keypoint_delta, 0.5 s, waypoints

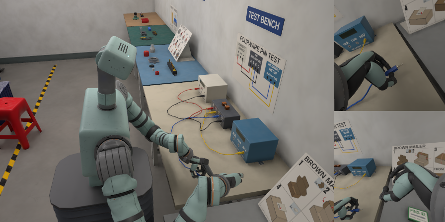R 200 654 635, -4 61 79, 100 0 4, 17, tips 14 19 90, 14 60 91, 6 37 62. L 138 843 803, 6 93 -36, -90 -10 -42, 1, tips 14 -27 90, 16 -46 91, 6 -36 55. Base. Camera 1709, 0 52 85, 100 1 0

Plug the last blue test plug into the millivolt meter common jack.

R500500500495500500504500500t500500500m500500500 L517492559524494490508497496t502486493i502512494m500499498 B500500500
